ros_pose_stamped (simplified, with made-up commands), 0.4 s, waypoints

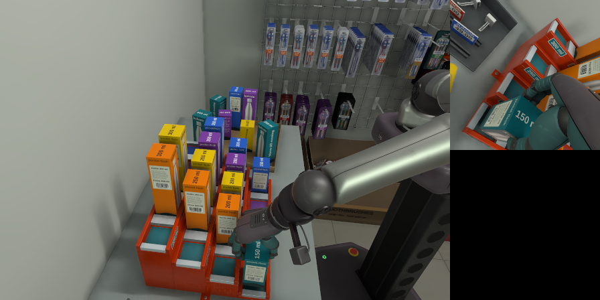R 583 203 135, -15 -11 -98, 94 -31 -11, 48, tips 16 11 124, 23 74 126, 6 73 126, -10 43 56, -22 42 51. Base. Camera 731 596 721, -16 -80 -59, -98 18 1
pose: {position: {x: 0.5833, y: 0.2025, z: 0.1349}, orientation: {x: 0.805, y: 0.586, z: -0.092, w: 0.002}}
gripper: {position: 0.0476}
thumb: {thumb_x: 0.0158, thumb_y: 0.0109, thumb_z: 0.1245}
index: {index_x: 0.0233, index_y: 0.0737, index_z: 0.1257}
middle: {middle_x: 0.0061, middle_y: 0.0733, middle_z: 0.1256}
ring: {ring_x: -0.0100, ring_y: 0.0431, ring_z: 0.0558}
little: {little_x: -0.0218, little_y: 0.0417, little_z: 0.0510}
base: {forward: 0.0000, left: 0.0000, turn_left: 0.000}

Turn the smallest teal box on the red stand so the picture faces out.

pose: {position: {x: 0.5836, y: 0.1996, z: 0.1282}, orientation: {x: 0.802, y: 0.589, z: -0.097, w: -0.004}}
gripper: {position: 0.0324}
thumb: {thumb_x: 0.0169, thumb_y: 0.0316, thumb_z: 0.1216}
index: {index_x: 0.0223, index_y: 0.0640, index_z: 0.1239}
middle: {middle_x: 0.0059, middle_y: 0.0627, middle_z: 0.1227}
ring: {ring_x: -0.0101, ring_y: 0.0434, ring_z: 0.0557}
little: {little_x: -0.0214, little_y: 0.0417, little_z: 0.0509}
base: {forward: 0.0001, left: 0.0001, turn_left: 0.000}
